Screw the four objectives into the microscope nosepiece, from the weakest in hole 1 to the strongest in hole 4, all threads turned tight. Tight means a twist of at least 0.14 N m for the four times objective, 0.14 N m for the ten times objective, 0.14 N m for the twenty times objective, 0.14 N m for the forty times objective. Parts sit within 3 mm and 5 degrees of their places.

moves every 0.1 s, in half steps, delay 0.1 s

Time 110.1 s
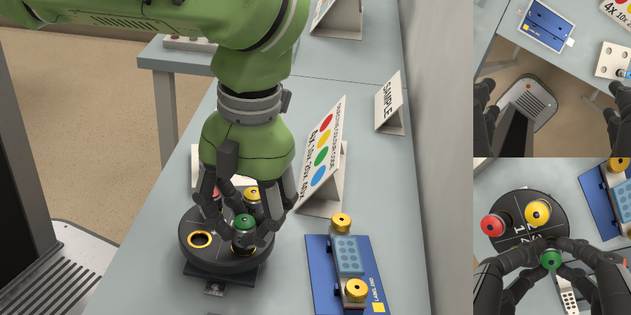C536 R502598348500600500597500474015t518484646i518515647m482515646r482486646e430529375 L472564454519598489525485404126t518574647i518426647m482426647r482574647e401539494

R499498501500382500500i500501500m500501500r500499500
R497498500500382500500t500501500i500499500
R497500500500380500500
R497498500500380500500
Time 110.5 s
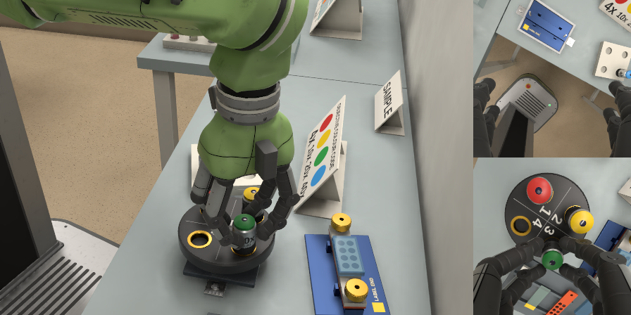C536 R502598348500600500581500559016t518484647i518516647m482516646r482485646e430528375 L472564454519598489525485404126t518574647i518426647m482426647r482574647e401539494

R499498501500380500500t500501500
R499498501500382500500
R497498503499382501500
R499498501499382499500
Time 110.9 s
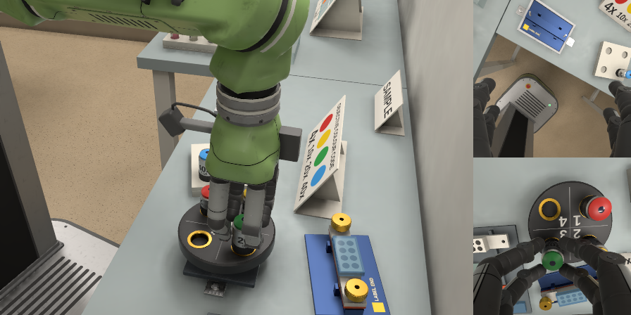C536 R502598348500600500505500600015t518485647i518515647m482516646r482485646e430527375 L472564454519598489525485404126t518574647i518426647m482426647r482574647e401539494

R497500500500382500500
R497498500500382500500
R499496501500380500500
R497498500500382500500
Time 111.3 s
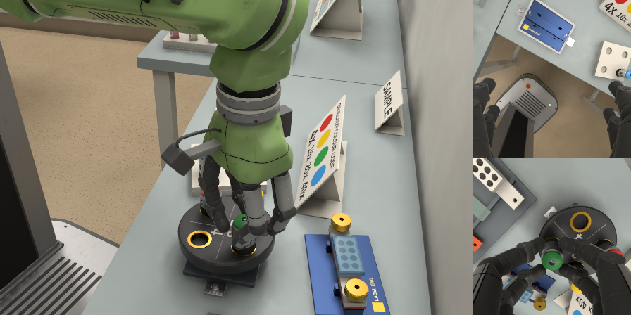C536 R502598348500600500425500566015t518485647i518515647m482516646r482485646e430526375 L472564454519598489525485404126t518574647i518426647m482426647r482574647e401539494

R497498500500382500500
R497498500500380500500
R499500501499380499500
R499500501499380499500
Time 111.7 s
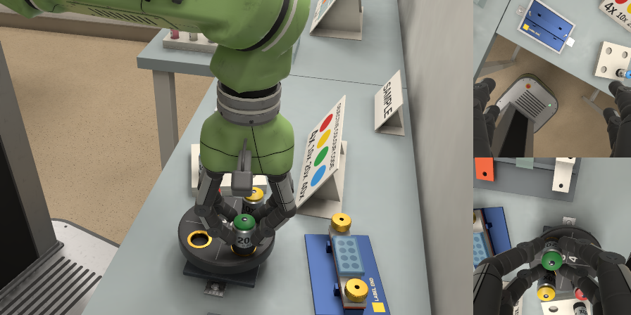C536 R502598348500600500401500483015t518485647i518515647m482516646r482485646e431525375 L472564454519598489525485404126t518574647i518426647m482426647r482574647e401539494

R496498501500382500500
R497496500500382500500
R497498500500382500500
R499498501500382500500
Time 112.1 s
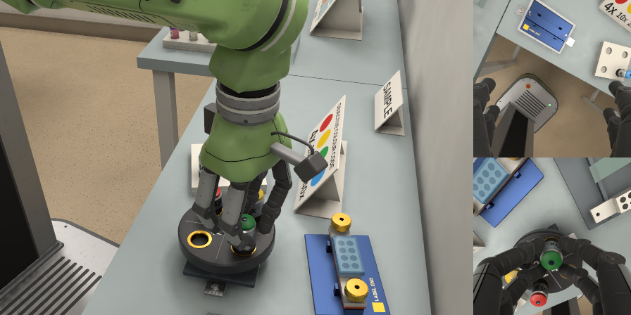C536 R502598348500600500451500413015t518485647i518515647m482516646r482485646e431523375 L472564454519598489525485404126t518574647i518426647m482426647r482574647e401539494

R499500501500382500500
R499504501500380500500
R497506500500390500500
R497504500500432500500
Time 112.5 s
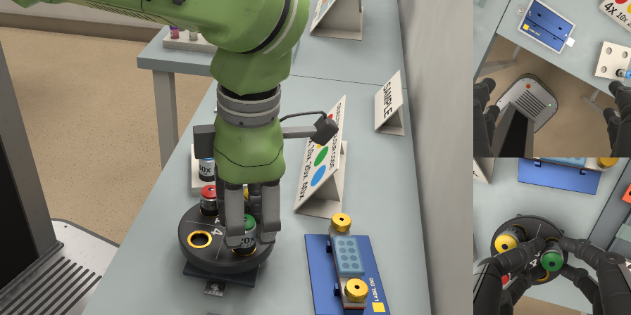C536 R502599348500600500535500406015t518485647i518515647m482516646r482485646e431521375 L472564454519598489525485404126t518574647i518426647m482426647r482574647e401539494

R497500500499474499500
hold
hold
R499498501500502500500t500503500i500497500m500498500r500502500
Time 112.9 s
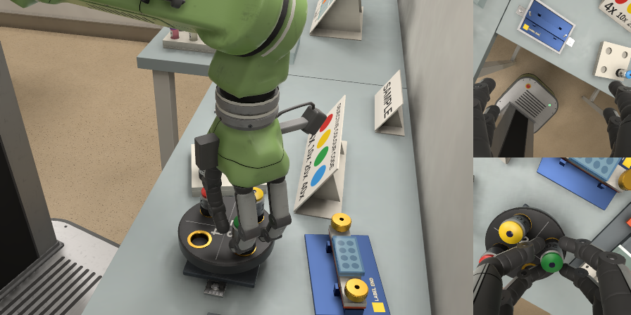C536 R502599348500600500546500411015t518485647i518515647m482516646r482485646e431521375 L472564454519598489525485404126t518574647i518426647m482426647r482574647e401539494

Rt500506500i500494500m500495500r500504500
Rr500504500
Rt500506500i500494500m500495500r500505500
Rt500501500i500494500m500495500r500505500
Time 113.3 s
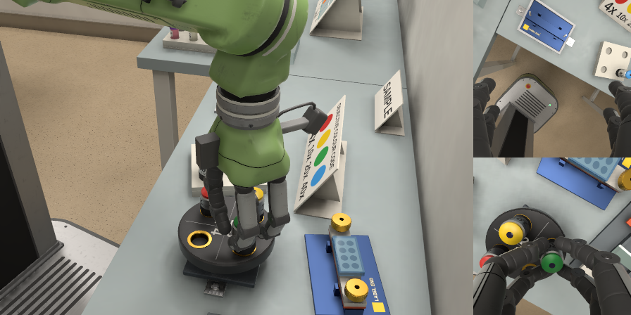C536 R502599348500600500545500411003t518490647i518510647m482511647r482489646e431521375 L472564454519598489525485404126t518574647i518426647m482426647r482574647e401539494

R497498500i500494499m500495500r500505500
Ri500500499m500499500r500502500
Rt500506498i500494497m500495498r500505498
Rt500510496i500489495m500491495r500509495
Rt500512495i500485493m500487493r500513493
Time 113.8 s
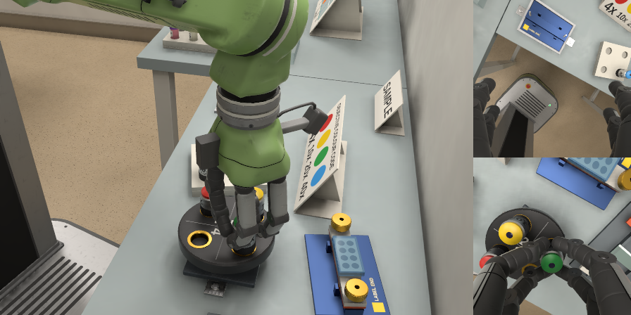C536 R502599348500600500545500411000t518492647i518507647m482508646r482492646e431521375 L472564454519598489525485404126t518574647i518426647m482426647r482574647e401539494

R497498500500504500500
R497496500500520500500t500507497i500489495m500491497r500509497
R499496501500540500500t500506498i500491496m500494498r500506498
R499496501500570500500
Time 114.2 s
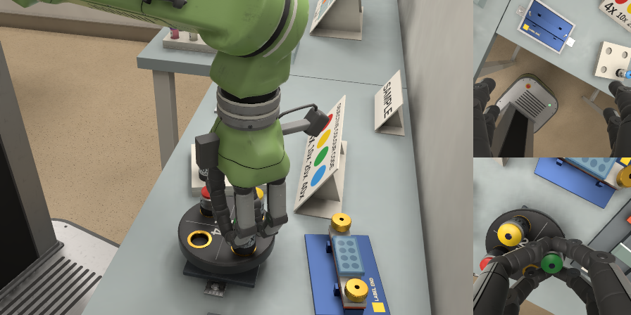C536 R502599348500600500535500406000t519494646i518506646m482506646r482494645e431521375 L472564454519598489525485404126t518574647i518426647m482426647r482574647e401539494

R499496501500596500500i500490496m500493497r500507497e501500499 Le501502499
R497498500500608500500t500507497m500492497r500508497
R497498500500612500500t500508496i500488495m500490496r500509496
R499496501499612499500t499509496i500487494m500489495r500511495
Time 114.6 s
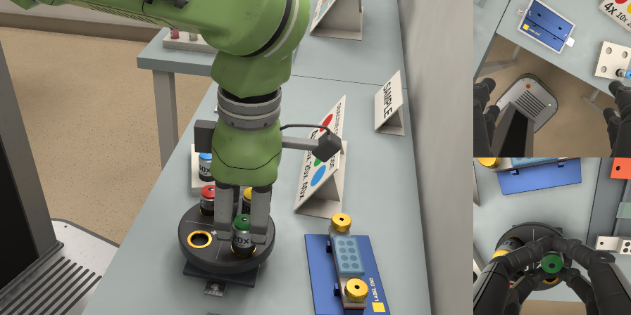C536 R502599348499600500465500406000t519494647i518506646m482506646r482494646e431522375 L472564454519598489525485404126t518574647i518426647m482426647r482574647e401540494

R499498501499610499500t499510495i500486493
R499498501500610500500m500489495
R497498500500612500500
R497498500500610500500
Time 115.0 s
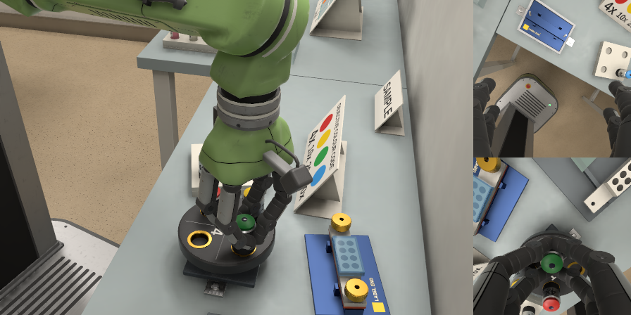C536 R502599348500600500407500463000t519494646i518506646m482506646r482494646e431524375 L472564454519598489525485404126t518574647i518426647m482426647r482574647e401540494

R499498501499610499500
R499498501499612499500
R497496500500610500500t500509496
R497498500500610500500
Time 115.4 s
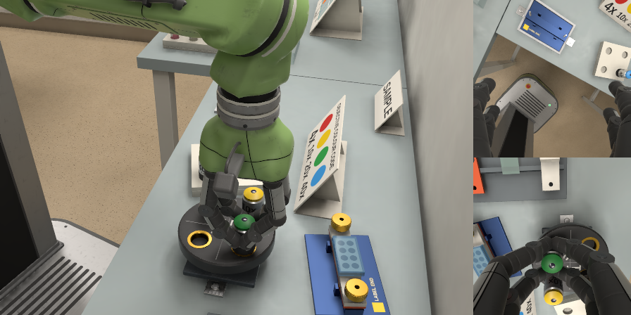C536 R502599348500600500410500543000t519494646i518506646m482506646r482494646e431526375 L472564454519598489525485404126t518574647i518426647m482426647r482574647e401540494

R499498501500610500500
R497496500500612500500
R497498500500612500500
R497498500500610500500
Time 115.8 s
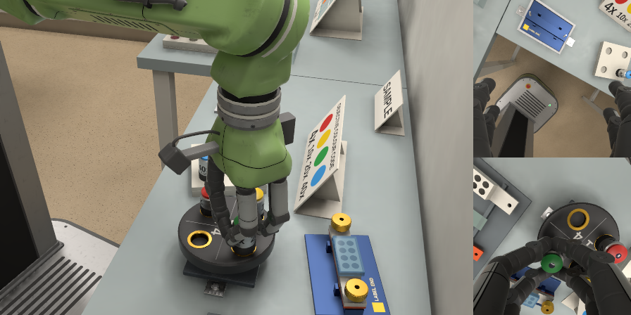C536 R502599348500600500471500596000t519494646i518506646m482506646r482494646e431527375 L472564454519598489525485404126t518574647i518426647m482426647r482574647e401540494

R497498500500610500500
R497498500500610500500
R497498500499610499500
R497498500499612499500
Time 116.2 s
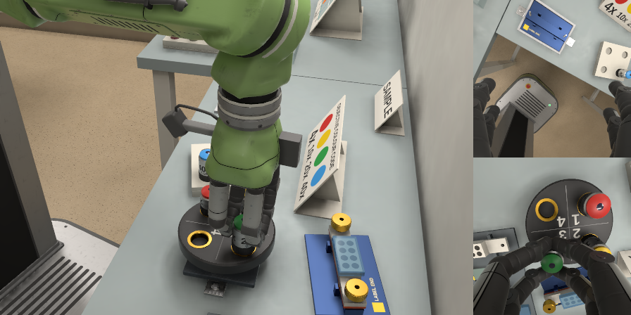C536 R502599348500600500551500586000t519494646i518506646m482506646r482494646e430528375 L472564454519598489525485404126t518574647i518426647m482426647r482574647e401540494

R497498500500612500500
R497498500501610499500
R497498500501610499500
R497498500500610500500
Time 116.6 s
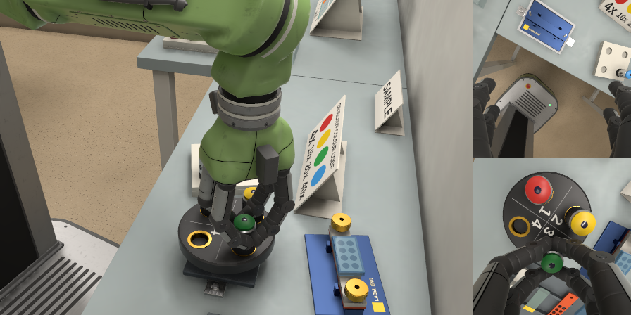C536 R502599348500600500598500520000t519494646i518506646m482506646r482494646e430529375 L472564454519598489525485404126t518574647i518426647m482426647r482574647e401540494

R497498500500612500500
R499498501500612500500
R497498500500604500500
R497498500500564500500
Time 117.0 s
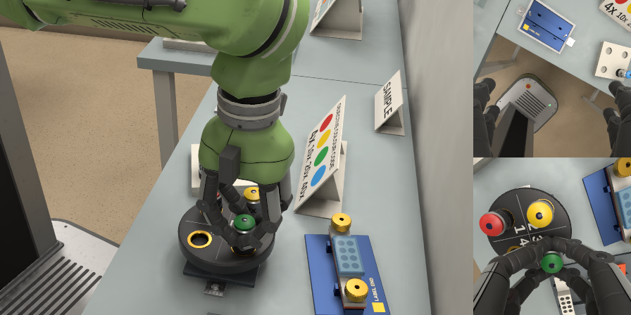C536 R502599348500600500581500442000t519494646i518506646m482506646r482494646e431529375 L472564454519598489525485404126t518574647i518426647m482426647r482574647e401540494

R497498500500524500500
Rt499508497i500488495m500491496r500509496
Rt499507497i500490496m500493497r500507497
Rt500506497
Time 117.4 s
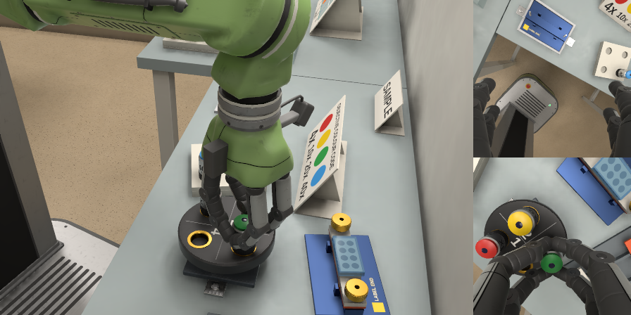C536 R502599348500600500568501427000t519494647i518506647m482506646r482494646e431529375 L472564454519598489525485404126t518574647i518426647m482426647r482574647e401540494

R499498501499498499500t500503498i500495497m500497498r500503498
R499496501499494499500t500496499i500503499m500504500r500496500
R496492501500476500500t499492500i500509500m500509501r500492501
R497488500500450500500t499491500i500510500m500509501r500491501
R497492500500420500500i500509501m500508501r500492501
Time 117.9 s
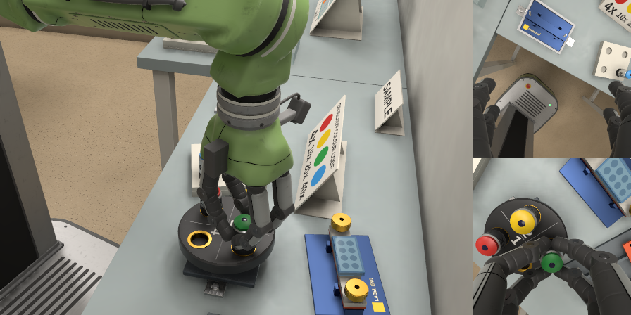C536 R502599348500600500577500437007t518488646i518511646m482512646r482489646e430529375 L472564454519598489525485404126t518574647i518426647m482426647r482574647e401540494

R499496501500396500500t500498500i500504500m500503500r500497500
R499498501500384500500i500501500
R499498501500382500500i500499500m500499500
R496500501500382500500
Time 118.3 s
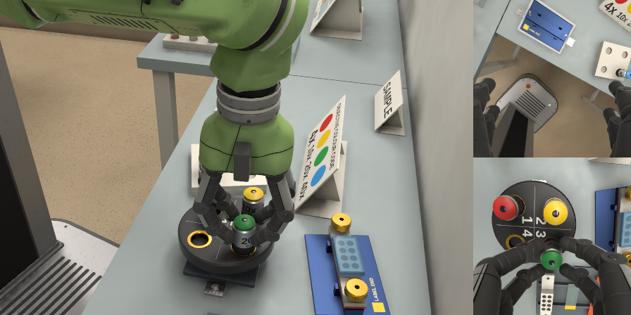C536 R502598348500600500600500509016t518484646i518516647m482516647r482484647e430529375 L472564454519598489525485404126t518574647i518426647m482426647r482574647e401540494

R497498500500382500500
R497498500499380501500
R499498501500380500500
R499498501500382500500
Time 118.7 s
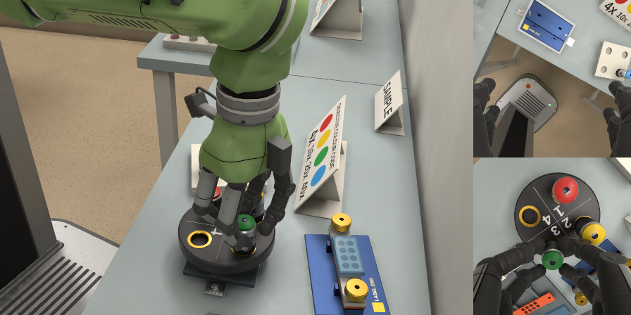C536 R502598348500600500555500583015t518484646i518516647m482516647r482484647e430528375 L472564454519598489525485404126t518574647i518426647m482426647r482574647e401540494

R497498500500382500500
R499498501500382500500
R496500501500382500500
R497498500500382500500
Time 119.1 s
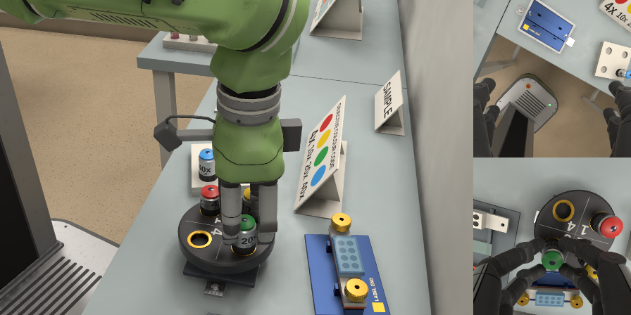C536 R502598348500600500471500596015t518484646i518516647m482515647r482484647e430527375 L472564454519598489525485404126t518574647i518426647m482426647r482574647e401540494

R497498500500382500500
R499496501499380499500
R499498501500382500500
R499500501500382500500
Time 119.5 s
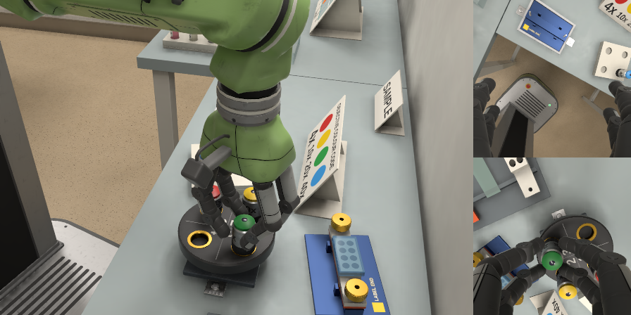C536 R502598348500600500407500537015t518484646i518516647m482515647r482484647e431525375 L472564454519598489525485404126t518574647i518426647m482426647r482574647e401540494

R497498500500382500500
R496500501500382500500
R499498501499382499500
R497498500500382500500
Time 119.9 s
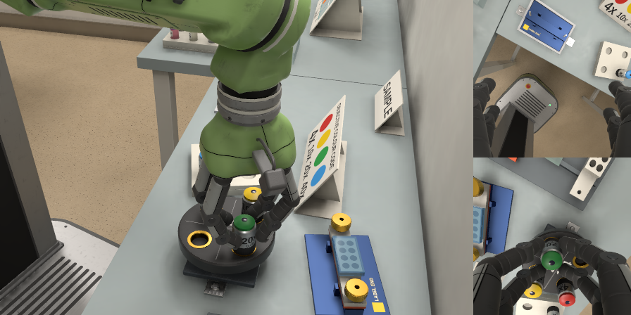C536 R502598348500600500413500451015t518484646i518516647m482515647r482484647e431524375 L472564454519598489525485404126t518574647i518426647m482426647r482574647e401540494

R497496500500382500500
R499498501500382500500
R499500501500382500500
R497502500500382500500
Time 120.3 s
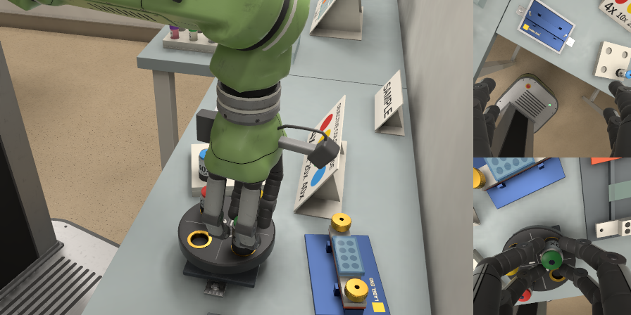C536 R502598348500600500483500401015t518484646i518516647m482515647r482484647e431521375 L472564454519598489525485404126t518574647i518426647m482426647r482574647e401540494

R497508500500390500500
R497506500500432500500
R497500500500476500500
hold
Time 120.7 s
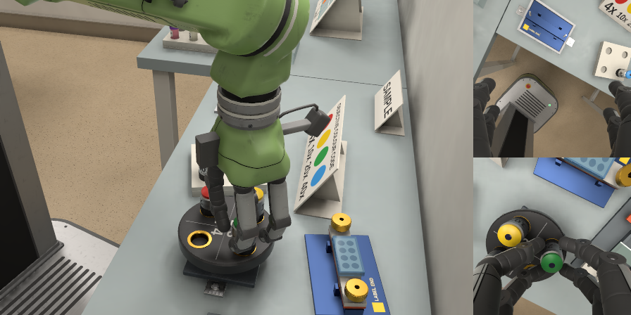C536 R502599348500600500545500410015t518484646i518516647m482515647r482484647e432520375 L472564454519598489525485404126t518574647i518426647m482426647r482574647e401540494

hold
R499498501t500502500i500497500m500497500r500503500
Rt500504500i500495500m500495500r500505500
Rt500504500i500495500m500495500
Rt500504500i500495500m500495500r500505500
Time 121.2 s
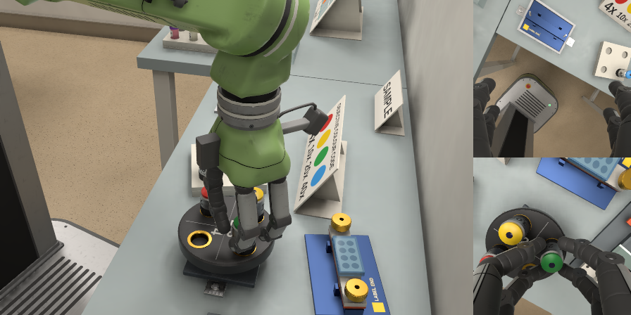C536 R502599348500600500545500411009t518487646i518513647m482512647r482487647e432520375 L472564454519598489525485404126t518574647i518426647m482426647r482574647e401540494

Rt500504500i500495500m500495500r500505500
Rt500504500i500495500m500494500r500505500
Rt501500500i500499500m500497500r500501500
Rt500504498i500493497m500493497r500507497
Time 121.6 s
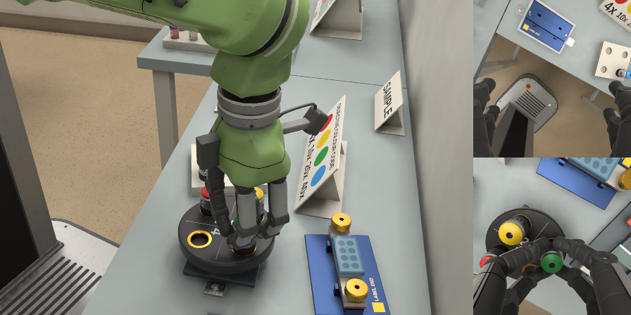C536 R502599348500600500545500411002t519491647i518508647m482508648r482491647e432520375 L472564454519598489525485404126t518574647i518426647m482426647r482574647e401540494

Rt500508496i500488494m500488494r500512494
Rt500510496i500485493m500485493r500515493
R499498501500502500500
R497496503501518499500m500487494
R497496503501542499500
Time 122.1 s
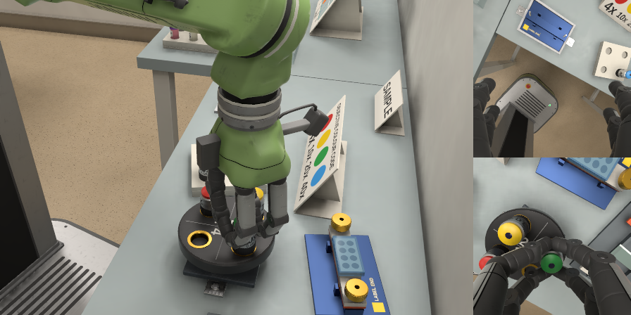C536 R502599348500600500543500410000t519494645i518506646m482505646r482494646e431520375 L472564454519598489525485404126t518574647i518426647m482426647r482574647e401540494

R499498501500576500500
R499498501500604500500
R499496501500616500500
R499496501500618500500
